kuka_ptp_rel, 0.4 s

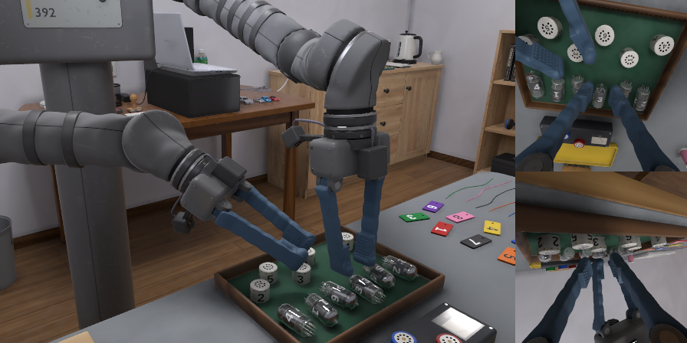R joints 51 5 -78 76 27 -40 51, 634 205 51, 61 62 -50, -71 70 0, 29. L joints 58 26 -50 65 85 -110 71, 681 262 47, 14 2 -99, -17 99 0, 25. Camera 1081 -72 346, -85 41 -34, 43 90 1

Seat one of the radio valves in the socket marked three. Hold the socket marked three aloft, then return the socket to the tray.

R: PTP_REL {A1 -0.99, A2 -0.48, A3 -0.13, A4 -1.86, A5 -1.58, A6 1.95, A7 -0.45}
L: PTP_REL {A1 -0.83, A2 -0.45, A3 -0.17, A4 -1.12, A5 -1.57, A6 2.06, A7 -1.42}
